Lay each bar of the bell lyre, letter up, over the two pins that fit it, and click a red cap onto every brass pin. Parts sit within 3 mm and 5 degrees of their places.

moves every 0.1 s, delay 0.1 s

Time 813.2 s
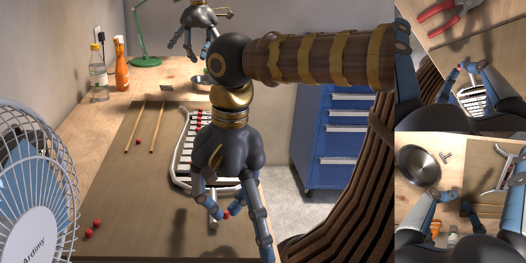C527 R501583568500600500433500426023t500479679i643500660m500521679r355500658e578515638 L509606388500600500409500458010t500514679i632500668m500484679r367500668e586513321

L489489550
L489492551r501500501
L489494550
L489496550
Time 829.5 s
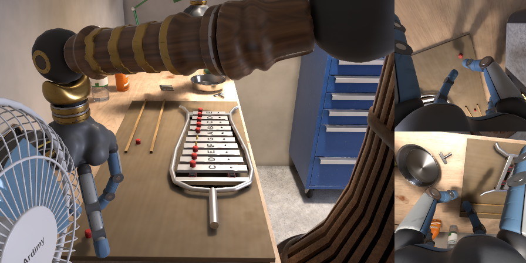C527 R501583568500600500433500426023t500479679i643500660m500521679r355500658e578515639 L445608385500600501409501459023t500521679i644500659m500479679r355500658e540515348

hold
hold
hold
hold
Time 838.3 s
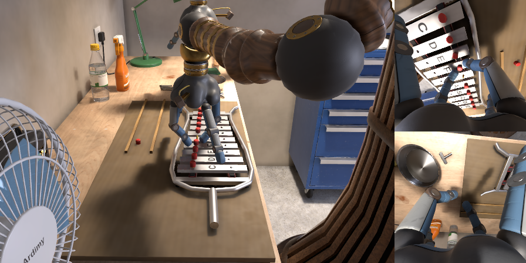C527 R501583569500600500433500426023t500479679i643500660m500521679r355500658e578515638 L497611461500600500409500459024t500522679i642500661m500479679r359500661e537532364

L501490499i504500496r497500498
L496486501500495500500i503500497
L487486505499486499500
L477489509499477499500i503500497r499500499
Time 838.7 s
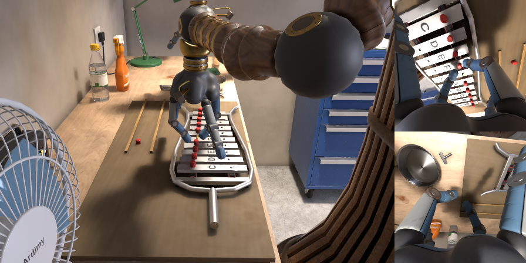C527 R501583568500600500433500426023t500479679i643500660m500521679r355500658e578515638 L496606461500600500412500453024t500522679i641500662m500478679r355500658e536531366

L469493513499470499500i503500497
L463496514499465499500i503500497e484505531
L461497515499462499500i503500497e484504533
L461498515499461500500i503500497e485504535
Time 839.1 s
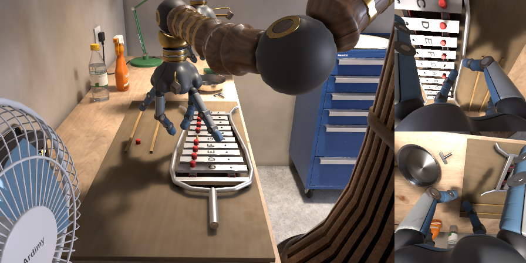C527 R501583569500600500433500426023t500479679i643500660m500521679r355500658e578515638 L481604467503600499443501418024t500522679i638500664m500478679r354500658e530534379

L461501515499461500500i504500496e485502536
L463503514500463499500
L466504513500467500500i506500495
L471505510500472500500
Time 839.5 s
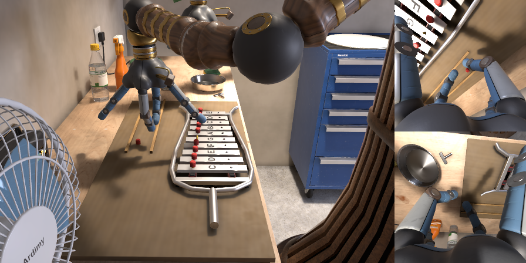C527 R501583569500600500433500426023t500479679i643500660m500521679r355500658e578515638 L464605474507600500497500400024t500522679i637500666m500478679r354500658e524534394

L476505508500477501500
L483506506501483501500i505500496
L490507503501489501500i505500496
L495506500500494501500i505500496
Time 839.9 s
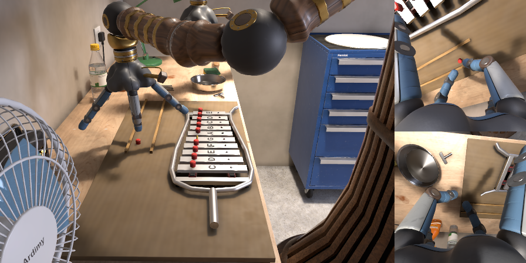C527 R501583569500600500433500426023t500479679i643500660m500521679r355500658e578515638 L455608478508600502529500404024t500522679i641500662m500478679r354500658e522535401

Li504500496
Li503500497
L501499499
hold
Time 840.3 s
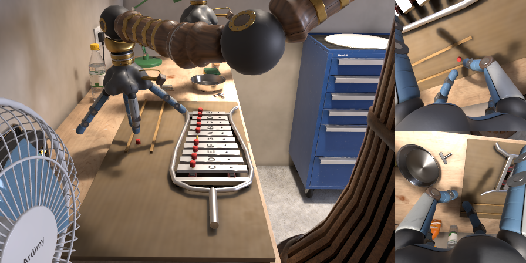C527 R501583569500600500433500426023t500479679i643500660m500521679r355500658e578515638 L454609479507600502532500405024t500522679i645500658m500478679r354500658e522535402

L502501500
L503505500
L505510501501501501500
L505513501e502503502
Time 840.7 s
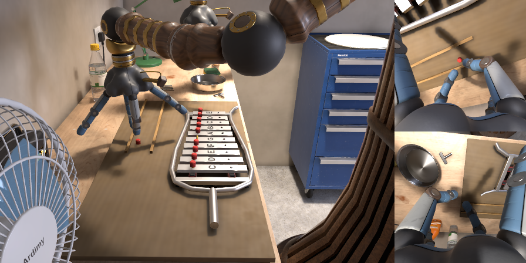C527 R501583569500600500433500426023t500479679i643500660m500521679r355500658e578515638 L455612479507600502531500405024t500522679i646500658m500478679r354500658e523536402

L504515500
L502514499
L502513499
L501509499
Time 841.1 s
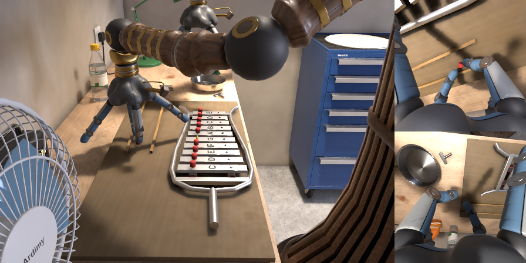C527 R501583569500600500433500426023t500479679i643500660m500521679r355500658e578515638 L455618479506600503531501405024t500522679i646500658m500478679r354500658e524538403

L501506499
L501504499
hold
L502500499
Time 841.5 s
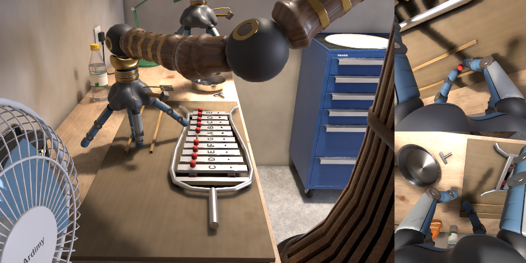C527 R501583569500600500433500426023t500479679i643500660m500521679r355500658e578515638 L455620479506600503531501405024t500521679i646500658m500478679r354500658e525538404

hold
Lt500500499
hold
L501500499t500495500m500506500
Lt500496501
Lt500496500m501506499
Lt500495500m501508499
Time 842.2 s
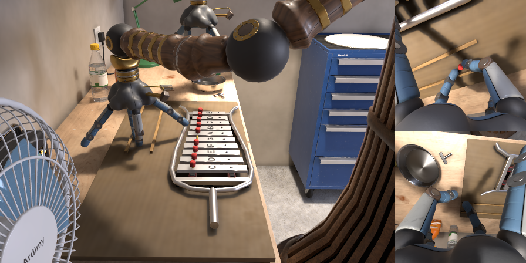C527 R501583569500600500433500426023t500479679i643500660m500521679r355500658e578515638 L455620480506600503531501405016t500518679i646500658m499482680r354500658e525539404

Lt500495500m500507499
Lt500497500m500504499
Lt500497497i498500502m500506496r502500502
Li493500506r505500504
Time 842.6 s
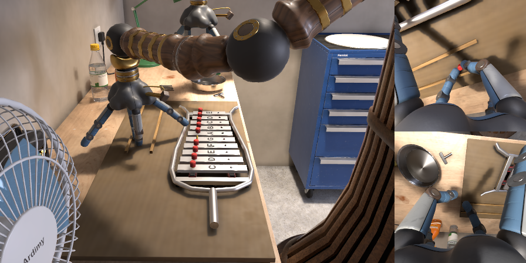C527 R501583569500600500433500426023t500479679i643500660m500521679r355500658e578515638 L455620480506600503531501405011t500515680i646500658m500484680r354500658e525539403

Lt500495497i492500506m500508496r505500505
Li493500506r505500504
L502497499t500495499i493500505r506500505
L502493498
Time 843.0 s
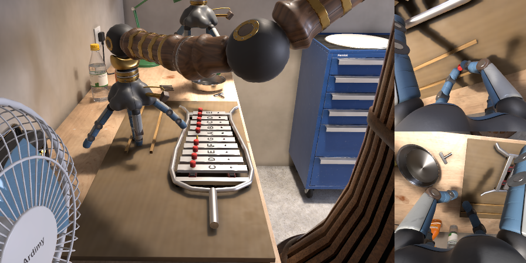C527 R501583569500600500433500426023t500479679i643500660m500521679r355500658e578515638 L455620480506600503531501405010t500514679i638500664m500485680r360500663e525539403

L502486498i498500502r504500503
L505479498500499500500i498500501r501500501
L514476497500497500500
L525476494500494500500t500495497i503500498e506503483
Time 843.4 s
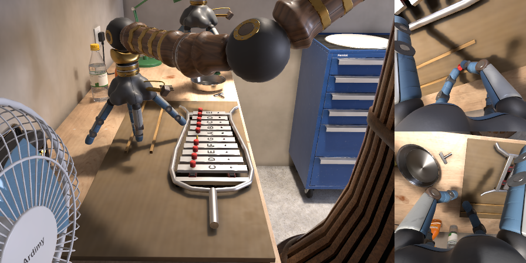C527 R501583569500600500433500426023t500479679i643500660m500521679r355500658e578515638 L457613479506600503532501405010t500514680i632500669m500485680r364500666e525538400

L535479492500491500500r499500499
L543483490500490499500
L547489490500489499500
L548494490500489499500e527521483
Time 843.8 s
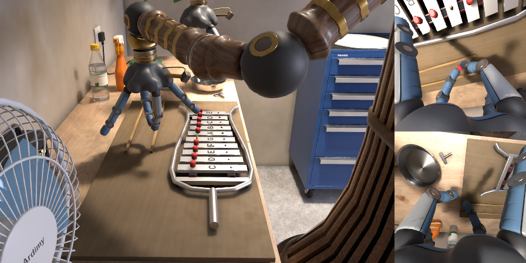C527 R501583568500600500433500426023t500479679i643500660m500521679r355500658e578515638 L472605476505600504545501411010t500514679i636500666m500485680r365500667e535546389

L546497490500489499500e526519485
L540500491500490499500e519510483
L534503492500492499500e512503484
L527505493500494498500e508500486
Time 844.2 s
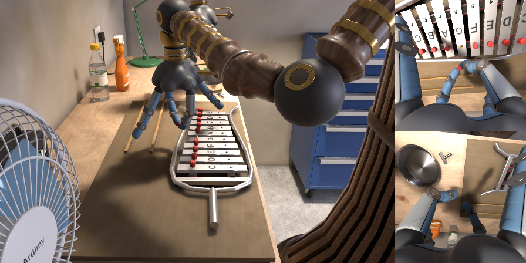C527 R501583569500600500433500426023t500479679i643500660m500521679r355500658e578515638 L491604472504600505558502419010t500514679i636500666m500485680r366500668e545551381

L520506495500496498500e504497490
L513506496499497499500e500494492
L507505498e497495496
L503502499e497498499
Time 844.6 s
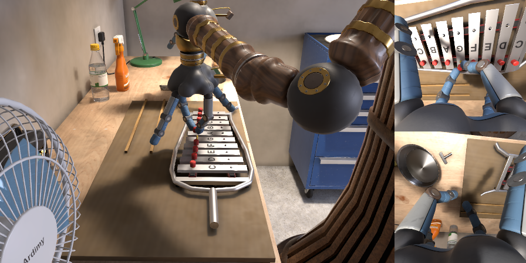C527 R501583569500600500433500426023t500479679i643500660m500521679r355500658e578515638 L498607470504600504563501422010t500514679i636500666m500485680r366500668e546550377

Le498499500
hold
hold
L502499498
L502500498501500499500
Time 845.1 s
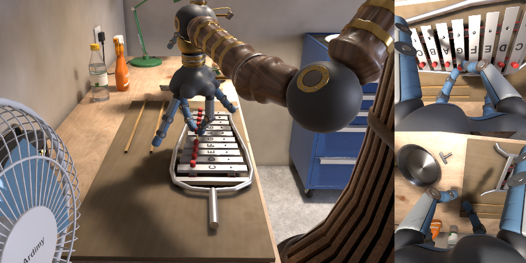C527 R501583569500600500433500426023t500479679i643500660m500521679r355500658e578515638 L498607470505600504563500422010t500514679i636500666m500485680r366500668e546550377

L502502499
L501503499
L501504499
L501504499
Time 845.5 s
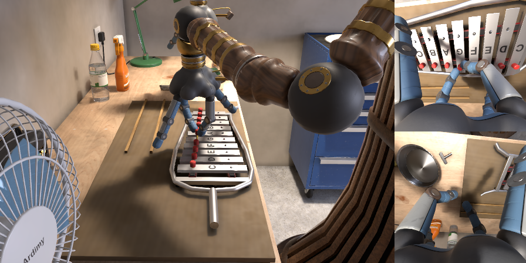C527 R501583569500600500433500426023t500479679i643500660m500521679r355500658e578515638 L499608470506600505563500422010t500514679i636500666m500485680r366500668e547551377

L501504499
L502504499
L502503499
hold
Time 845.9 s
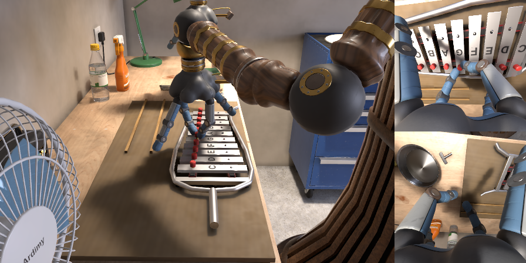C527 R501583569500600500433500426023t500479679i643500660m500521679r355500658e578515638 L499610470506600505563500422010t500514679i636500666m500485680r366500668e547551377

hold
R501496504 Lt500497498i501500499m499506497r497500498
R501494510 L501499499t500499499m500502499r499500499
R502494519 L501495499t500501500i501500500m500499500r501500500
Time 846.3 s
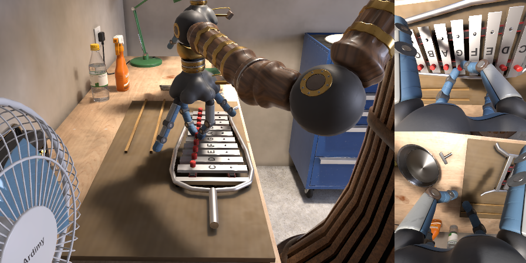C527 R501582570500600500433500426023t500479679i643500660m500521679r355500658e580514639 L499610470506600505563500422010t500514679i635500667m500485680r365500667e547551377

R502495527 L502490500t500501500m500499500r501500501
R502495537 L502484506t500502500m500498500r502500502
R502495544e521488511 L502482513499500501500t500502500m500498500r503500502
R502497548e522488511 L502485525t500505500i501500499m500495500r498500499
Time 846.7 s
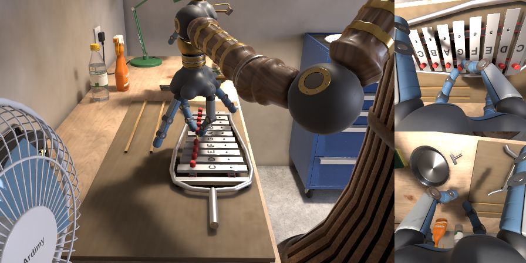C527 R501581584500600500433500426023t500479679i643500660m500521679r355500658e589510644 L499605472505600505563501423014t500516679i636500666m500483680r366500668e545550379

R502499548e521491509 L503490536499500501500t500505500i506500496m500495499r493500495
R501500544e518493507 L503493543499500502500i508500494m500497499r489500492
R501501539e514494505 L503495546499500502500i507500494r494500495
R502502532 L504498546499500502500i505500496r494500495
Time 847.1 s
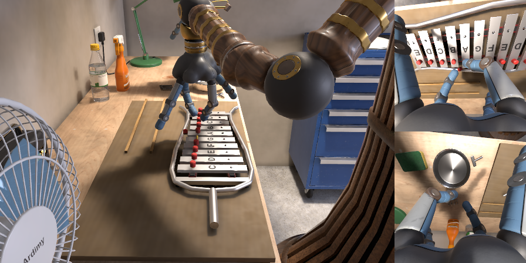C527 R502581604500600499433500426023t500479679i643500660m500521679r355500658e598507647 L500601488503600503563500422024t500521679i642500661m500479679r362500664e536548393

R502503524 L505499544499500502500e482493539
R502504515 L504501540499500502500r495500496e485493536
R501504508 L503502535500500502500r495500496e489495532
R501503502 L503504528500500502500r495500496e493497526
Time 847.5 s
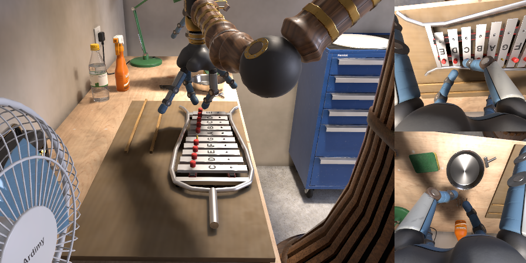C527 R502583614500600499433500426023t500479679i643500660m500521679r355500658e601507648 L501602508501600500563499423024t500522679i646500658m500478679r358500661e529546410

R501500499 L502504520e495498520
L502505513e498499513
L502505507
hold
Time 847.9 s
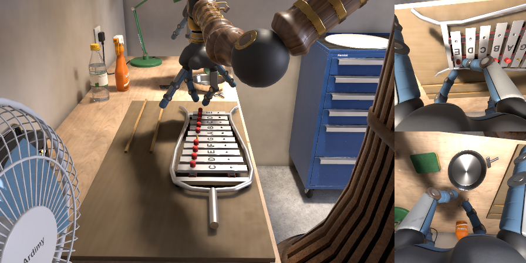C527 R502583615500600500433500426023t500479679i643500660m500521679r355500658e601507648 L502604516500600500563500423024t500522679i646500658m500478679r354500658e528545416

hold
L501499499
hold
hold
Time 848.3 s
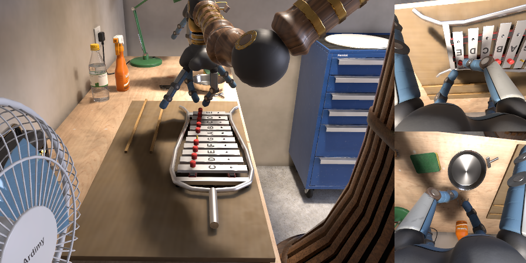C527 R502583615500600500433500426023t500479679i643500660m500521679r355500658e601507648 L502605517500600500563500423024t500522679i646500658m500478679r354500658e528545416

hold
hold
R501498498
hold
hold
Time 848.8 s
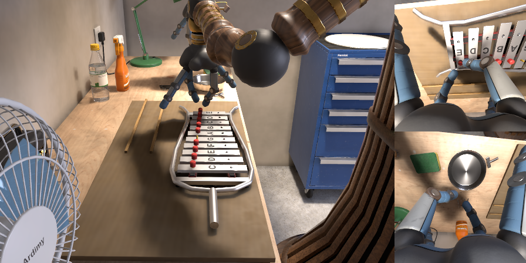C527 R502583614500600500433500426023t500479679i643500660m500521679r355500658e601507648 L502605517500600500563500423024t500522679i646500658m500478679r354500658e528545416

hold
Lt500494500m500505500
L501499498
Lt500494500m500506500
Lt500494499m500506499
Lt500494500m500506500
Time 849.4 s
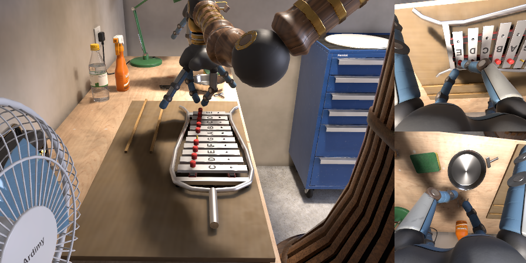C527 R502583614500600500433500426023t500479679i643500660m500521679r355500658e601507648 L502604516500600500563500423012t500515679i646500658m500484679r354500658e528545416

Lt500494500m500506500
Lt500495500m500505500
L501500499t500496499m500506499
L501504500t500492495i499500501m500512493r502500502
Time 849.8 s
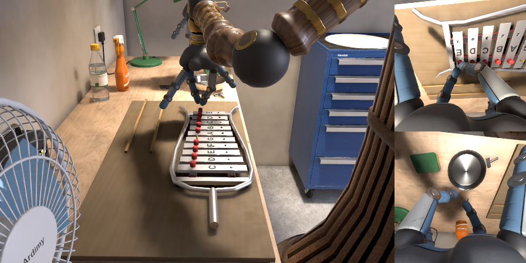C527 R502583614500600500433500426023t500479679i643500660m500521679r355500658e601507648 L502605516500600500563500423000t500508679i646500658m500490680r354500658e528545416

L501508500t500481488i496500504m500526482r506500505
L501508499t500486492i492500507m500519487r507500506
L500507498t500494497i491500507m500509495r508500506
L500509499500500501500t500499499i492500507m500503498r508500506
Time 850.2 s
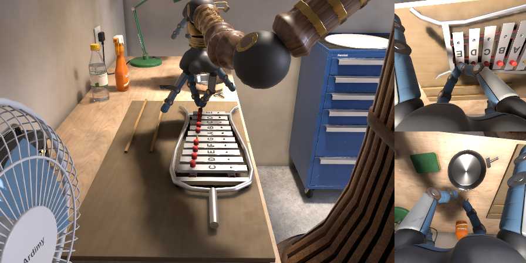C527 R502583614500600500433500426023t500479679i643500660m500521679r355500658e601507648 L502608517500600500563500423000t500506678i640500663m500492679r360500663e530547416

L501511499i494500505r508500506
L501515499t500496497m500508495r506500504
L500518499t500495497i500500499m500510494r502500501
L500518500t500494497i504500497m500512494r499500499
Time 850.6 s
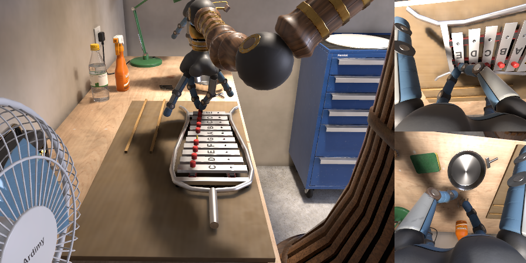C527 R503583614500600500433500426023t500479679i643500660m500521679r355500658e601507647 L502609516499600500563501422000t500506677i633500668m500491678r369500669e530547416

L500516500t500493497i503500498m500513493r497500498
L500508500t500492496i499500500m500514492
L500500499t500491496i500500499m500516492
L500494495t500490495i500500499m500517491e497497496
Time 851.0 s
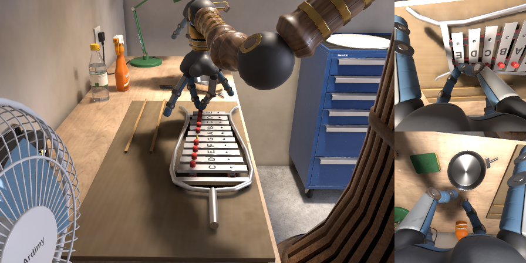C527 R502583614500600500433500426023t500479679i643500660m500521679r355500658e600507647 L502609517500600500563500422000t500506678i634500667m500491678r367500667e530547416

L500490489t500489494i499500501m500518490r501500500
L501491478i497500502m500517490r501500501
L501497472m500518489
L501503480t500488493i498500501m500519488r501500501
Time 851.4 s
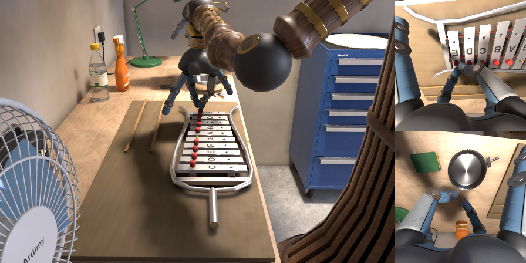C527 R502583615500600500433500426023t500479679i643500660m500521679r355500658e601507648 L501606511499600500563501423000t500506678i633500667m500492679r367500668e531548409

L501507493t500487492i499500501m500520487
L501510500t500486491i499500501m500521486
L501511501i498500501r501500500
L501514500t500490494i499500501m500517490
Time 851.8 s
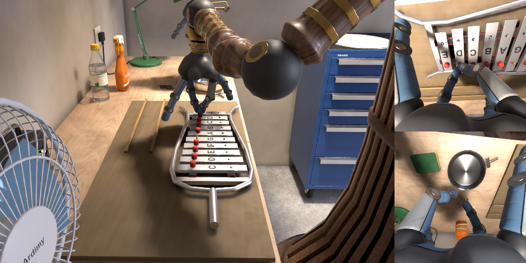C527 R502583614500600500433500426023t500479679i643500660m500521679r355500658e601507648 L501609507499600500563500423000t500505678i631500669m500492679r368500669e532549408

L501518499t500494497i501500499m500511494r499500499
L501519499t500496498i504500498m500508495r496500498
L501518500i505500497r495500497
L501510500i505500497r496500497e499500502
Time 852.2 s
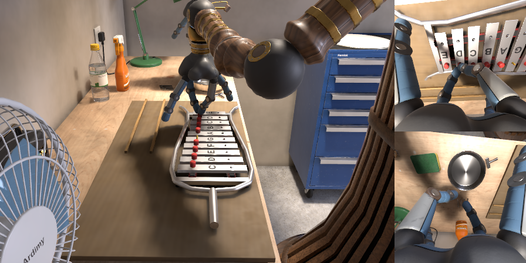C527 R503583614500600500433500426023t500479679i643500660m500521679r355500658e600507647 L501609507499600500563501423000t500505677i633500667m500491679r366500667e532549408

L501501500i503500498m500509496
L501494496i502500498r498500498
L501490489
L501491479t500494497m500510495
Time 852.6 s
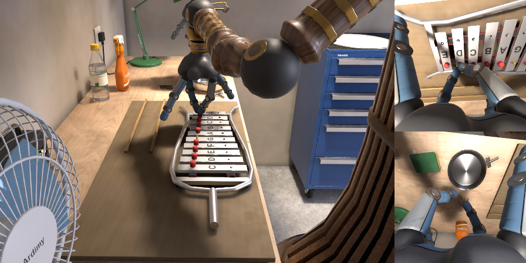C527 R501584615500600500433500426023t500479679i643500660m500521679r355500658e601507648 L501608506500600500563500422000t500506679i637500665m500491679r363500665e532548406

L501497473t500493496i499500500m500511494
L501504481t500492496i499500501m500512493r501500501
L500507493t500491495i499500501m500513492r502500502
L500510499i498500502m500514491
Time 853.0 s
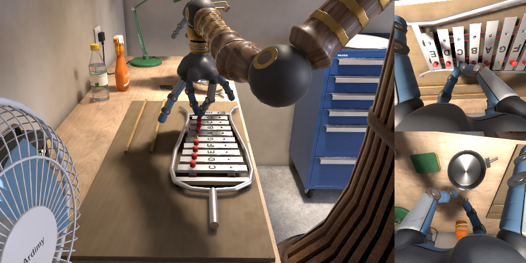C527 R502583614500600500433500426023t500479679i643500660m500521679r355500658e601507648 L501608498499600500563501422000t500506679i637500665m500491679r363500665e535550400

L500512500t500490494m500516490r502500502
L501515499i498500502r502500501e500501502
L501519499t500489494i498500501m500517490r502500501
L500519499t500489494m500519489
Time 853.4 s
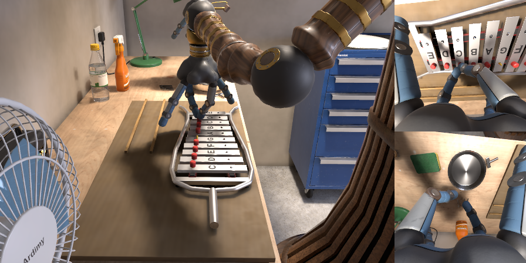C527 R503583614500600500433500426023t500479679i643500660m500521679r355500658e601507648 L501609498499600500563501423000t500505678i635500667m500491679r366500667e535549400

L500517499t500488493m500520488r502500501
L500510500t500487492i498500501m500521487
L501501499m500522486r502500502
L501495495t500486491i498500502m500523485r502500501
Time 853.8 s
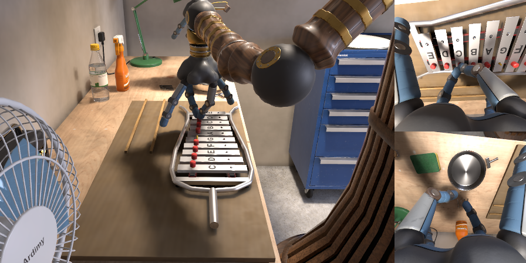C527 R502583614500600500433500426023t500479679i643500660m500521679r355500658e600507647 L501609498499600500563500422000t500505678i632500668m500491679r368500668e534549400

L501490489t500485491i498500502r503500502
L502491479t500488493m500520488r502500501
L502497473t500487492m500521487
L501503481t500486491i500500499m500522486
